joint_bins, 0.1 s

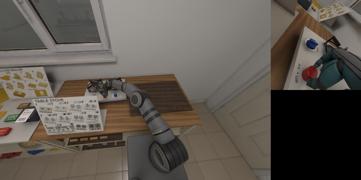R joints -18 73 35 45 -13 37 -36, 566 389 84, 0 0 -100, 43 90 0, 16, tips 8 19 104, 13 57 105, 6 37 59. Torso joints 584. Base. Head -6 49. Camera 19 152 754, 66 -7 -75, -10 -100 0

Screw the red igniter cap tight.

128 128 128 128 128 128 128 68 126 128 128 130 128 128 128 128 128 128 128 128 128 128 128
